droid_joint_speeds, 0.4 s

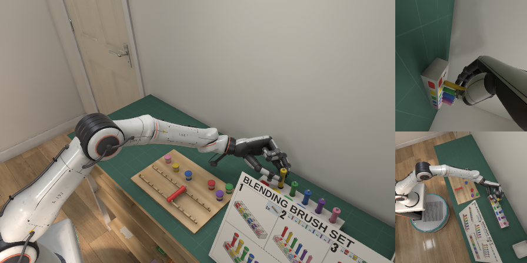R joints -9 50 76 -118 55 34, 888 -103 99, 20 -92 -34, 98 21 2, 12, tips 21 51 176, 33 84 178, 8 84 177, -14 61 79, -31 59 72. Torso joints 450. Camera 307 -573 856, 37 69 -62, 86 -50 -4

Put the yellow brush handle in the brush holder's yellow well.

[0.00, 0.04, 0.00, -0.03, 0.01, 0.04, 1.00, 0.000, 0.000, 0.000, 0.000, 0.000, 0.000, 0.000, 0.000, 0.000, 0.000, 0.000, 0.000, 0.000, 0.000, 0.000, 0.000]
